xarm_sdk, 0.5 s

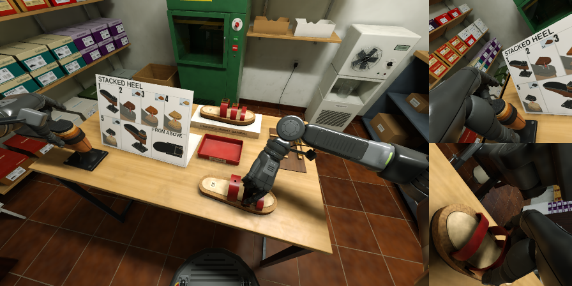R 328 -111 73, 11 40 -91, -96 26 0, 56, tips 15 -2 125, 15 93 126, 6 45 63, -10 42 56, -22 42 51. L 409 409 274, 39 11 -92, -89 -24 -40, 63, tips 15 7 124, 15 -100 126, 7 -43 74, -10 -40 66, -22 -39 59. Base. Head 0 46. Camera 93 1 555, 66 0 -75, 0 -100 0
right.set_servo_cartesian([327.9, -111.1, 72.5, -179.9, 24.8, -105.2])
right.set_gripper_position(495)
right.move_thumb(15.3, -1.9, 125.1)
right.move_index(14.6, 93.4, 126.0)
right.move_middle(6.1, 44.6, 62.6)
right.move_ring(-9.8, 42.5, 56.1)
right.move_little(-22.0, 41.7, 51.1)
left.set_servo_cartesian([408.8, 409.5, 273.7, -156.4, 0.3, -75.0])
left.set_gripper_position(561)
left.move_thumb(14.9, 6.7, 124.2)
left.move_index(15.2, -99.9, 125.6)
left.move_middle(6.5, -43.3, 73.9)
left.move_ring(-9.8, -40.1, 65.9)
left.move_little(-21.6, -39.2, 59.0)
base.move(0.0, 0.0, 0.0)
head.move(0.1, 45.8)

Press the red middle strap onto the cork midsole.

right.set_servo_cartesian([326.7, -112.2, 67.0, -180.3, 24.1, -105.3])
right.set_gripper_position(357)
right.move_thumb(16.1, 23.8, 125.9)
right.move_index(16.0, 69.0, 126.1)
right.move_ring(-9.9, 42.3, 56.1)
right.move_little(-21.3, 40.9, 50.9)
left.set_servo_cartesian([408.9, 409.6, 273.6, -156.4, 0.3, -75.0])
left.set_gripper_position(558)
left.move_thumb(15.0, 6.6, 124.2)
left.move_index(15.3, -99.9, 125.7)
left.move_middle(6.6, -43.5, 73.6)
left.move_ring(-9.9, -40.6, 65.8)
left.move_little(-21.3, -39.3, 58.4)
base.move(0.0, 0.1, 0.0)
head.move(0.0, 45.8)
